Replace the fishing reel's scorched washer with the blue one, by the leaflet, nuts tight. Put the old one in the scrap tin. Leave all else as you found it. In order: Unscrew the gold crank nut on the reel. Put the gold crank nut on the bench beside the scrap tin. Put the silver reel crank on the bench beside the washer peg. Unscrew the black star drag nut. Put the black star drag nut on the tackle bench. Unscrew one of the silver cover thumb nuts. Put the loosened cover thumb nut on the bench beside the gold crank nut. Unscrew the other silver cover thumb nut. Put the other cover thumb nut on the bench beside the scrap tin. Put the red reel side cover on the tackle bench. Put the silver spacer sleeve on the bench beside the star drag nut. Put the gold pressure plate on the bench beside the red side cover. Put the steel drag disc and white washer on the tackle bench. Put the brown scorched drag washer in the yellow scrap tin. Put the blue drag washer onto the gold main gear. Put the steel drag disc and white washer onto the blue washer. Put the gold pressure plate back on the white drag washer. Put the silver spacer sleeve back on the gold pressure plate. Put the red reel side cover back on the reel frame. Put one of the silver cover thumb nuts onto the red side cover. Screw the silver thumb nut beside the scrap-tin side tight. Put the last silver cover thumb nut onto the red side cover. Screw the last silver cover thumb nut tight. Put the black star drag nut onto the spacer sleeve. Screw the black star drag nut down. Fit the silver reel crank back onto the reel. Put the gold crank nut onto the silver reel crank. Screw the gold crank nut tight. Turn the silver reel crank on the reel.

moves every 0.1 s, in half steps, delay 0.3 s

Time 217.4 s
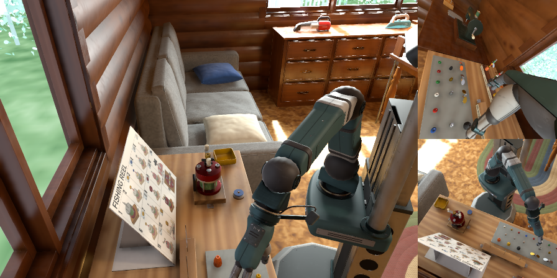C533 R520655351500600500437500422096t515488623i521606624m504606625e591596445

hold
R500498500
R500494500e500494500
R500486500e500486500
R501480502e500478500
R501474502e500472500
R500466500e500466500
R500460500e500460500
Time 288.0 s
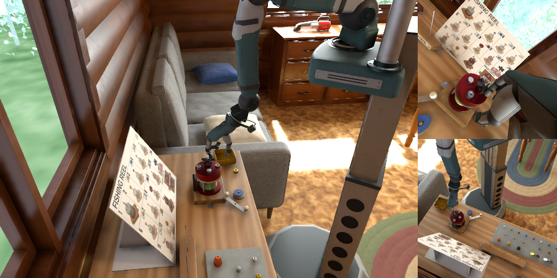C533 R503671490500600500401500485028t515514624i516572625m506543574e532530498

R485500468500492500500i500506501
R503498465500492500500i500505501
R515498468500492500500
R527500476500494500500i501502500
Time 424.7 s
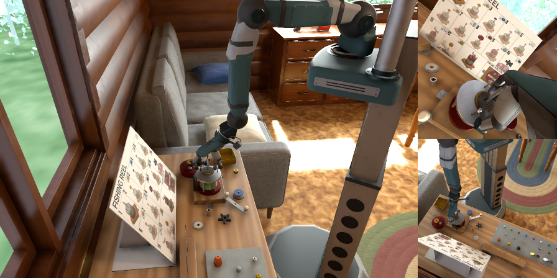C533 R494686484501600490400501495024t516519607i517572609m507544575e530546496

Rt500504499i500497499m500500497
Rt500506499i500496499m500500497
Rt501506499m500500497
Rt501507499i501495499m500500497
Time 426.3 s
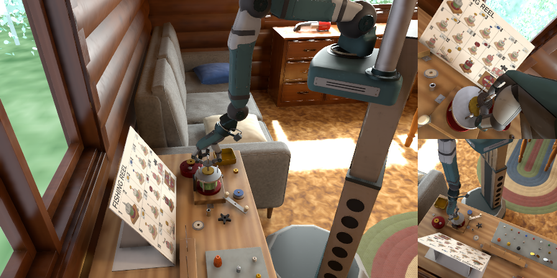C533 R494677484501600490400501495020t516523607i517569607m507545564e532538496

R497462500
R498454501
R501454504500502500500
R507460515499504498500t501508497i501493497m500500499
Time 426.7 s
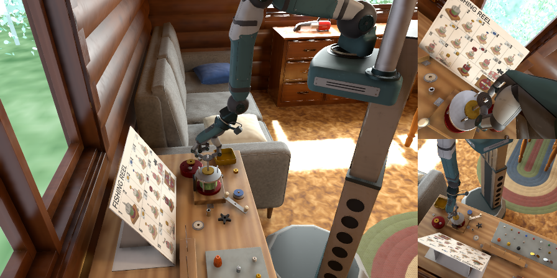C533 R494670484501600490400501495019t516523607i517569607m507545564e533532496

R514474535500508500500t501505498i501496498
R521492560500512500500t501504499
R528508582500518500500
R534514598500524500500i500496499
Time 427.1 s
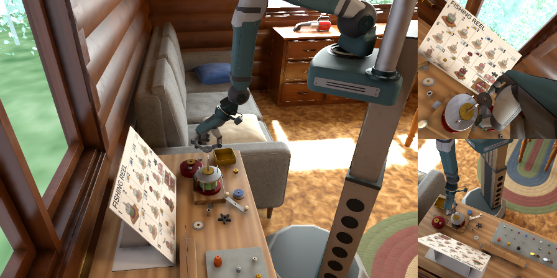C533 R494662486501599490400501497019t516523607i517570608m507545563e536523497

R538514607500526500500t500504498
R539514612502528499500t500505498
R539518612502528499500i501494498
R538526610500528500500t500506498i501493497
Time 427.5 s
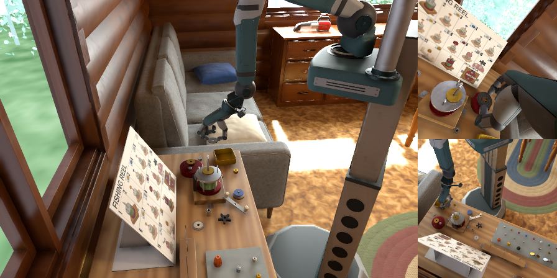C533 R500663503499599490401500512019t517523607i517570607m507545563e535523507

R534542598500526500500t500507498i501492497
R527562580500522500500t500508497
R519584556502514499500t501509497i502491496
R511602534502508499500t501510497i502490496
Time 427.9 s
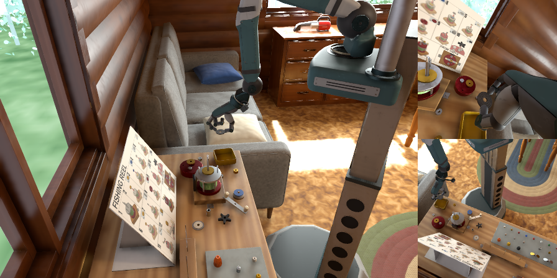C533 R508667524497599490405501531019t517523606i517570608m507545563e535526523

R506610518
R503610508501502502500
R502594503
R501570502
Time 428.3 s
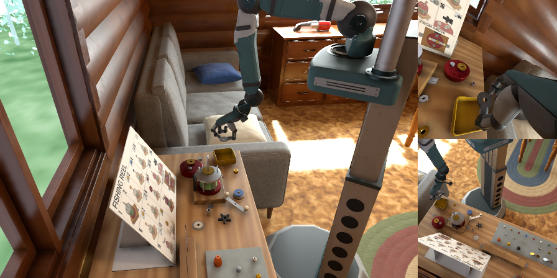C533 R511686534498599490408502540019t516523607i517570608m507545563e533543533

R500542500
R500518500
hold
hold
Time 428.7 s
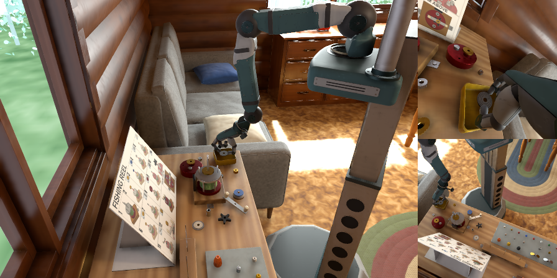C533 R511704535497599490408501540019t516523607i517570608m507545563e532562534

hold
Rt500505498i500495498
Rt500500499i500499500
Rt500498500i500502500
Rt500495500i500504500
Ri500505500m500500501
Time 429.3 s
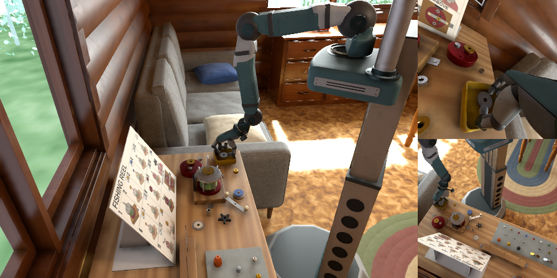C533 R512705535497599491408501540019t516523607i517570608m507545563e533565534

Rm500499502
hold
hold
hold
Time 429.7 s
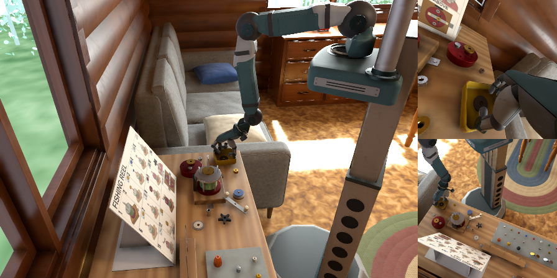C533 R512705535497599491408501540025t516519606i517574608m507545563e533565534

hold
R500478500
R500452500
R501428494500498500500i499500500m500500503
R505422483500496500500m500500506
R507434464500490500500m500500506
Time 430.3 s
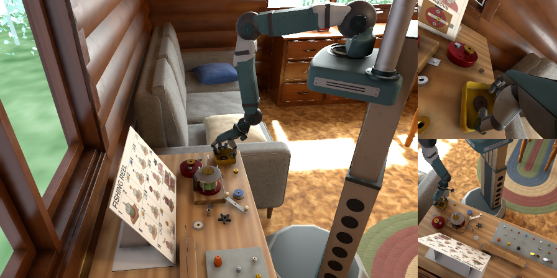C533 R512703535497599491408501540026t516518606i517575608m507544565e532563534

R511454443500486500500m500500505
R516474419500480500500m500500504
R520490403500474503500
R523498393500470503500
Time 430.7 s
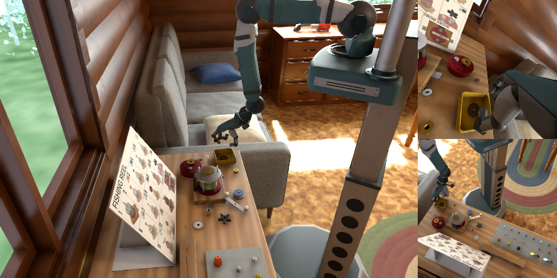C533 R512689531497600491407500537026t516518606i516575608m507544570e532549532

R524500388500468503500
R524500388500468503500
R524502388498468501500
R522504392498468501500
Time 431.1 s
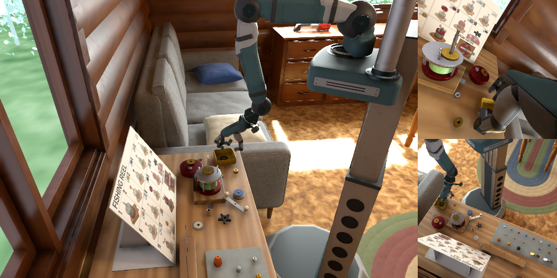C533 R517685513497600491402499520026t516518606i516575608m507544574e529547517

R521510397498470501500
R518526415498476501500
R515542438498482501500
R509552463498490501500
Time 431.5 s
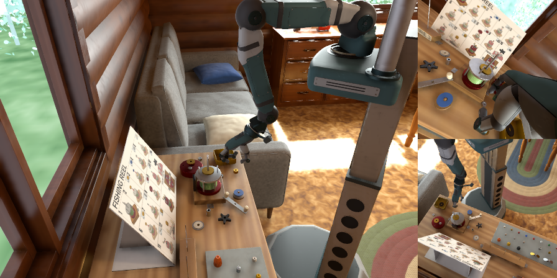C533 R521686491498599490400498497026t516518606i516575608m507544574e530549498

R505550481498494501500
R504532492
hold
hold
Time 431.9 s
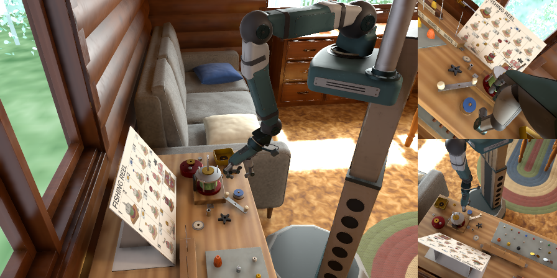C533 R524693478499599489401497484026t516518606i516575608m507544574e532556486

hold
hold
hold
hold
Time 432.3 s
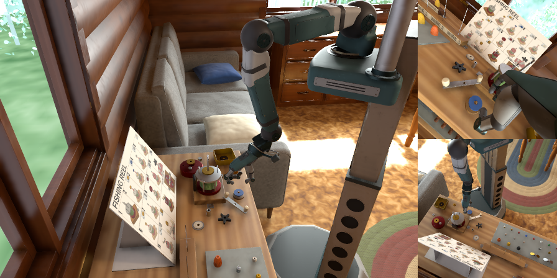C533 R524697477498599489402496483026t516518606i516575608m507544574e533561485

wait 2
R496514495
R493528491500498500500
R494538489
R497540492500498500500
R499532496
R499520498
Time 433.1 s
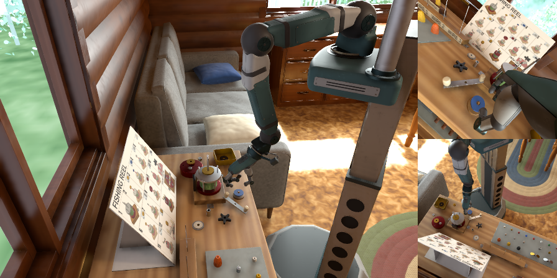C533 R523701476498599489402497482026t516518606i516575608m507544574e533563485

R500510500
hold
hold
hold
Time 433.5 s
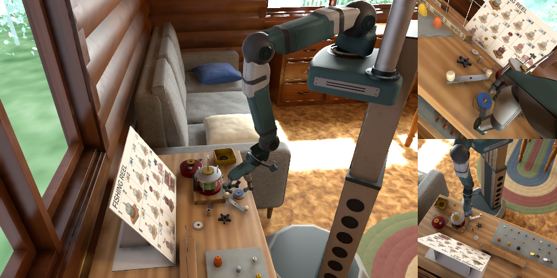C533 R523707475499599489402497481026t516518606i516575608m507544574e534569484

Rt501505500i501495500
hold
Rt500504500i500495500
Ri501495500
Rt499498500i500499500
Rt500500499i501497498m500500498
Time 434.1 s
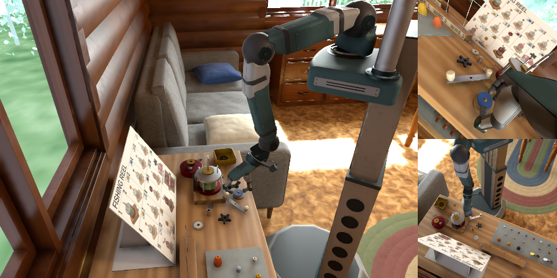C533 R523707475499599489402496481021t517522606i517571608m507544574e534570484

Rt500501499m500500497
Rt500504499i500496499m500500497
Rt500504499m500500497
Rt501505499m500500497
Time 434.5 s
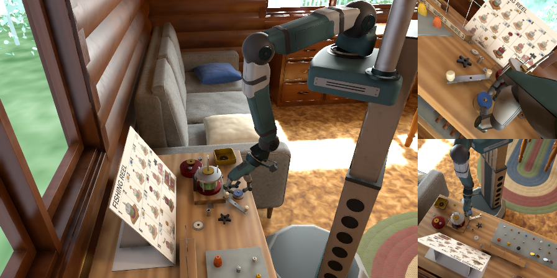C533 R523707475499599489402496481020t516521606i517569607m507544574e534570484

Ri501494499m500500497
R500500500i501493498m500500497
R500498500t500506498m500500497
R500490500
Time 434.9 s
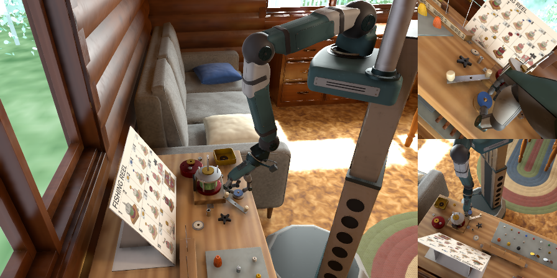C533 R523707475498599489402496481019t517522607i517569608m507544569e534570484

R500478500m500500497
R500456500
R500430500
R500408500m500501499
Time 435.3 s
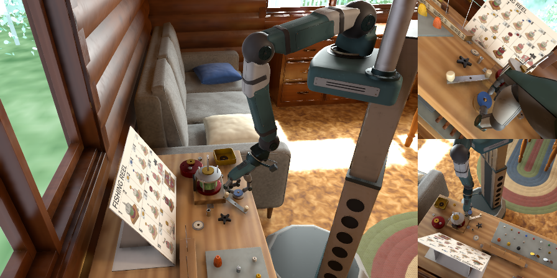C533 R523706475499599489402497481019t517523607i517569608m507544566e534569484

R500396500
R497390502
R490392503502502499500
R473404508500504497500
